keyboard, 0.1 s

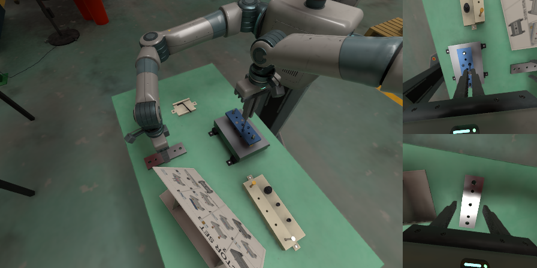R -171 692 348, 0 100 0, -46 0 89, 78. L 164 520 413, 0 100 1, -89 1 -45, 10. Base. Camera 741, -1 84 54, 100 1 0

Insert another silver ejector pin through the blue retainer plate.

L> f2 x10
